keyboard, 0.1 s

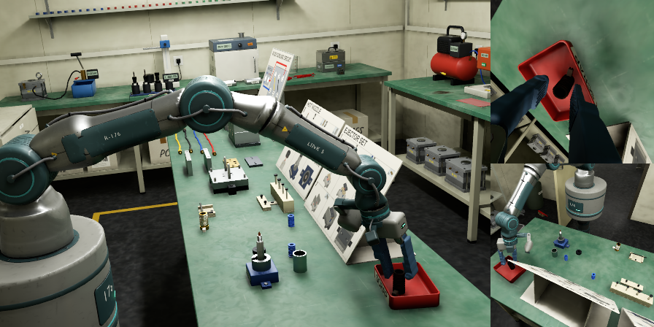R 293 631 1099, 24 97 1, -74 17 65, 41. Base. Camera 684, -2 30 95, 100 7 0

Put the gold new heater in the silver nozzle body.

> a1 r20
